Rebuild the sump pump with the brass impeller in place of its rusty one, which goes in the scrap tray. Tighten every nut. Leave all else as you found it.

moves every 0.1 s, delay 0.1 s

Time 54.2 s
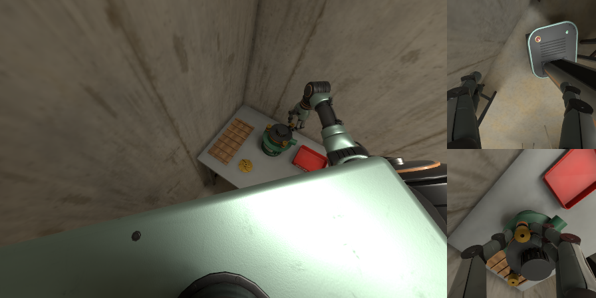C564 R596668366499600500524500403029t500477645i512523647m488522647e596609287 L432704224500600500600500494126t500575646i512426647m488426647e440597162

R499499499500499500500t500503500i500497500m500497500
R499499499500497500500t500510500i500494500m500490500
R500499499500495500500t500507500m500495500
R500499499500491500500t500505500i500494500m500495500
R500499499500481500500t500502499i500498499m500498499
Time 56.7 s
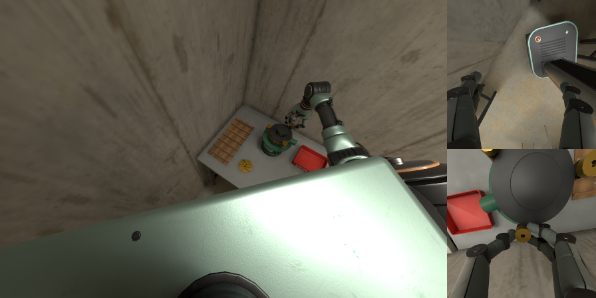C564 R596669366500600500422500562015t500484645i512517647m488515646e597609286 L432704224500600500600500494126t500575646i512426647m488426647e440597162

R499499500500440500500t500512495i500491496m500491496
R499499500500439500500t500515494i500489496m500489496
R499498500500439500500t500516493i500487495m500487495
R499497499500439500500
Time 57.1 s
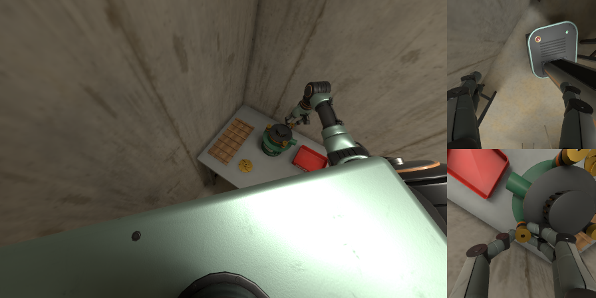C564 R596669366500600500402500483015t500484645i512517646m488515646e596609286 L432704224500600500600500494126t500575646i512426647m488426647e440597162

R499497499500439500500
R499497499500440500500
R499497499500448500500
R499497499501457500500
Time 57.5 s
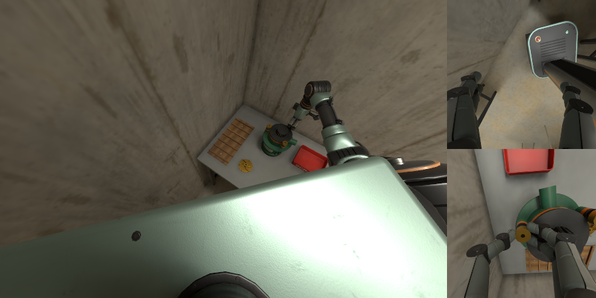C564 R596668366500600500456500410014t500484645i512516646m488515646e596608287 L432704224500600500600500494126t500575646i512426647m488426647e440597162

R499498499501474500500
R500498499500489500500t500515494i500489496m500489496
Rt500511495i500492497m500492497
R499499499500500500500
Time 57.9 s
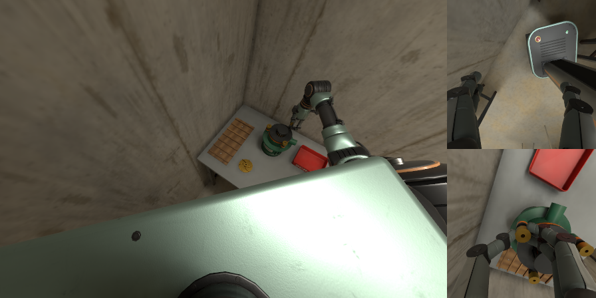C564 R596667366500600500486500401014t500484645i512516646m488515646e597608287 L432704224500600500600500494126t500575646i512426647m488426647e440597162

Rt500512495i500491497m500491497
R500498499t500518492i500487495m500487495
R500496499i500486495m500486495
R499490499500501500500
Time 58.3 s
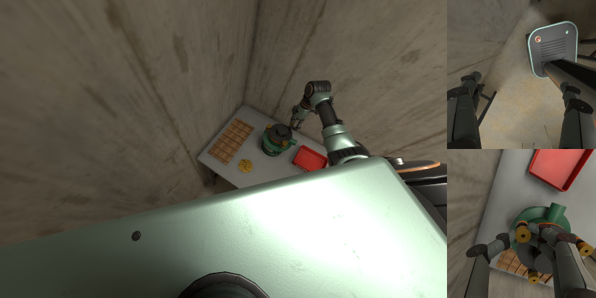C564 R596668366499600500486500401014t500484645i512517646m488515646e597608287 L432704224500600500600500494126t500575646i512426647m488426647e440597162

R497484499500503500500
R489480501500510500500
R477480504500519500500
R461480505500531500500
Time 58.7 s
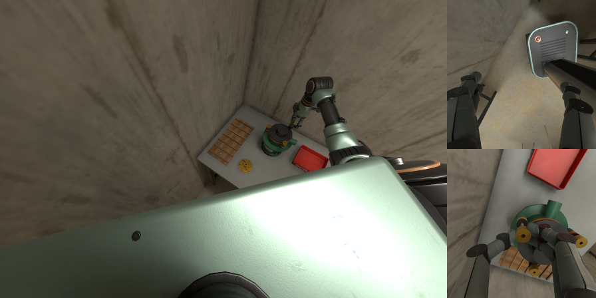C564 R593661367500600500477500403014t500484645i512516646m488515646e596608288 L432704224500600500600500494126t500575646i512426647m488426647e440597162

R449481505500540500500
R439486502500546500500t500519491i500485494m500485494
R434494498500549500500t500522490i500483493m500483493
R435507491500550500500t500524488i500481492m500481492
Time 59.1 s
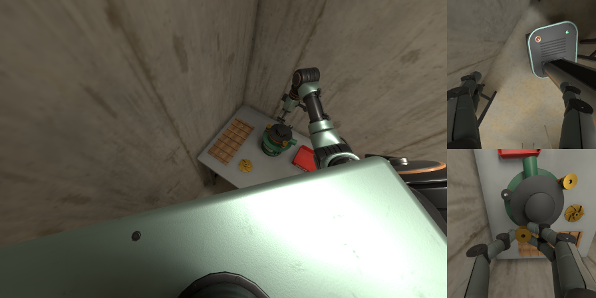C564 R572655369500600501429500430014t500485645i512516646m488515646e580614291 L432704224500600500600500494126t500575646i512426647m488426647e440597162

R438519485500551500500t500525487i500480491m500480491
R449533478499551500500
R458542475500551500500
R471550473500550500500
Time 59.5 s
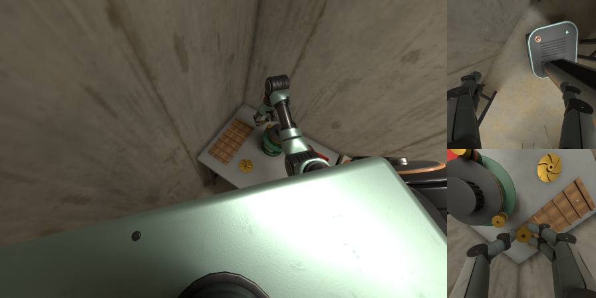C564 R549665363500600500400500494013t500485645i512516646m488515646e562621285 L432704224500600500600500494126t500575646i512426647m488426647e441597162

R480555472500550500500
R489560471500551500500
R495560474501550500500
R501558479501547500500
